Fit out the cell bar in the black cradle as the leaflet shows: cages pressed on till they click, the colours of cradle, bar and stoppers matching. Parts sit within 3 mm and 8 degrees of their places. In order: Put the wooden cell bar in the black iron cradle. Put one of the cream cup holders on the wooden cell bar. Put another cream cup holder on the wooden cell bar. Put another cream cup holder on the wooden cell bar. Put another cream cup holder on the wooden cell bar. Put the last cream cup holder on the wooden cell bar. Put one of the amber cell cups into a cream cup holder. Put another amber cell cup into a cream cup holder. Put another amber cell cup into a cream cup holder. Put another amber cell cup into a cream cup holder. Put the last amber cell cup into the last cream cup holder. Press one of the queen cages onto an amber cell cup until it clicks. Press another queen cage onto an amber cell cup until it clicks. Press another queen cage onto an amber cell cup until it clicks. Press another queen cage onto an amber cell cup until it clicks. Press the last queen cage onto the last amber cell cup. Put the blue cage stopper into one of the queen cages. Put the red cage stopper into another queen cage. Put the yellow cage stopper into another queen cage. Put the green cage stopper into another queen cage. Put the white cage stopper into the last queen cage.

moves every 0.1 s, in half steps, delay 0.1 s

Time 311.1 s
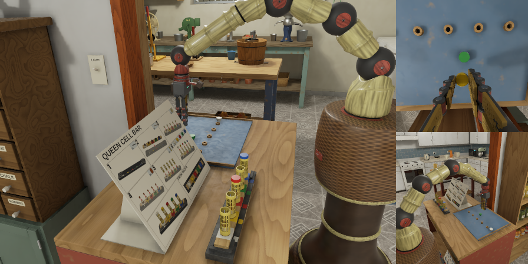C525 R485626549499600500470500405026e580505538

R556466403
R556466403
R556468403
R554468403
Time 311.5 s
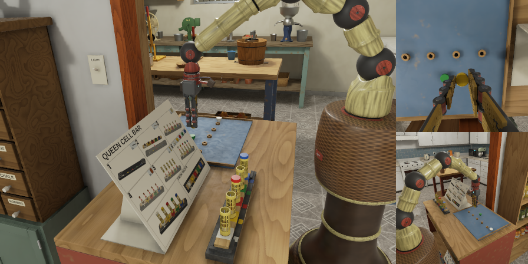C525 R496620529499600500470500405026e589495529

R552470401
R548472402
R544474402
R537474399
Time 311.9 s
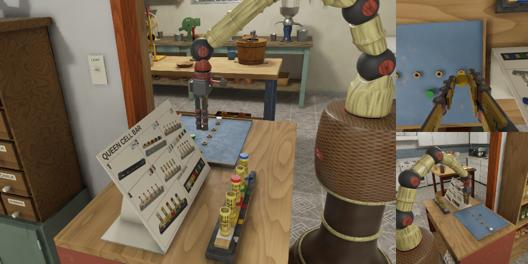C525 R506615509499600500470500405026e596489520

R535476398
R534478394
R532480392
R528482391
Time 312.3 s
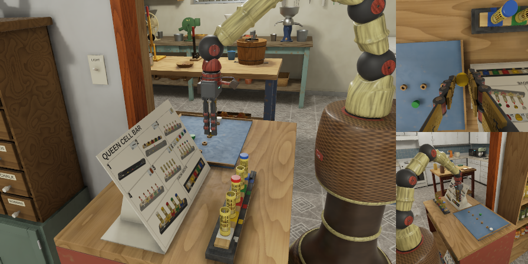C525 R513611488500600500469500405026e601486511

R522484390
R518486390
R515488388
R513490389
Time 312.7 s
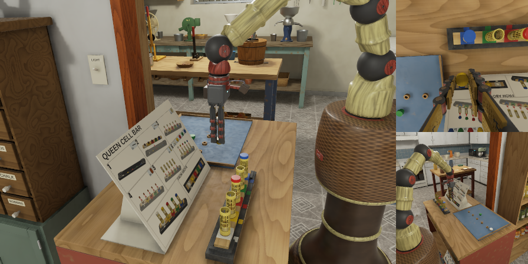C525 R517608466500600500470500405026e602487501

R509490387
R507490388
R509492387
R509492387
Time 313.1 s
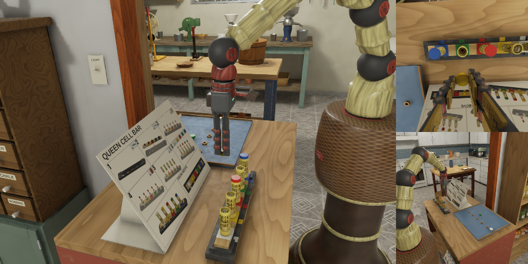C525 R519607442500600500470500405026e601492489

R509490387
R508494394
R507500402
R507512424
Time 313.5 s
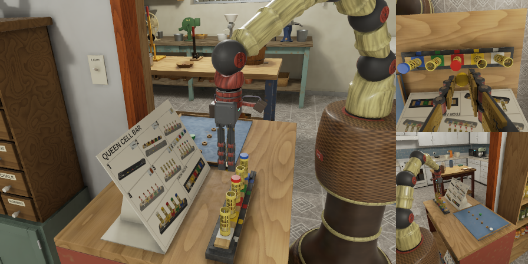C525 R521607417500600500470501405026e599500478

R505520451
R505524479
R501516496
R503508504
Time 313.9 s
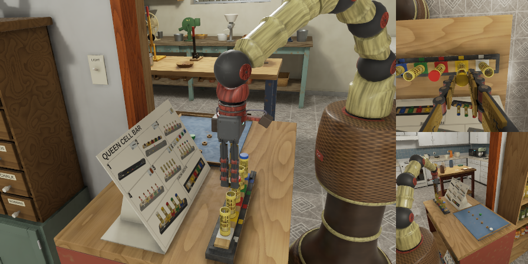C525 R521611410500600500470500405026e598505474

hold
hold
hold
Re486508488
hold
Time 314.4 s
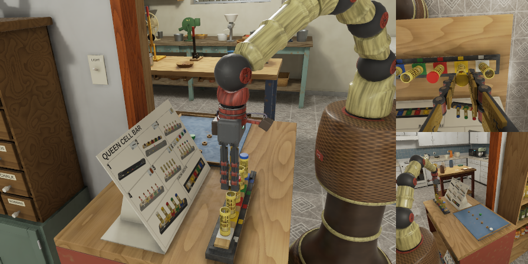C525 R521612410500600500470500405026e598504473

hold
R503504504
R501510504
R501516504
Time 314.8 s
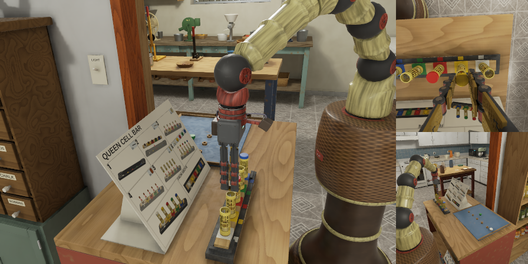C525 R521613410500600500470500405026e597505473

R501516504
R503514504
R503510504
R502508502
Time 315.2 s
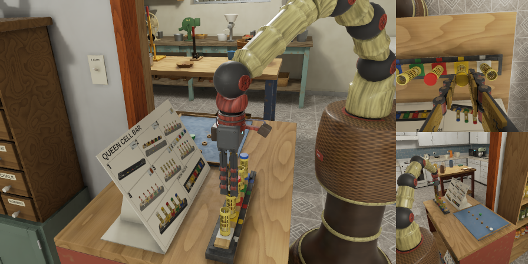C525 R521617411500600500470500405026e597506473

R502512502
R502514502
hold
hold
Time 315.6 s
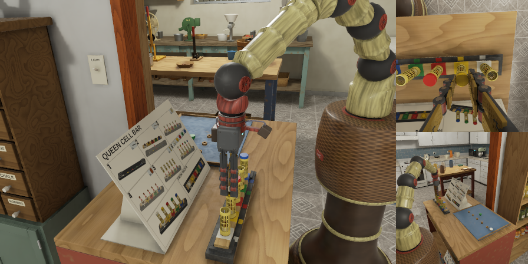C525 R521617411500600499470499405026e596507472

R502506502
R502496502
R502484502
R504474501
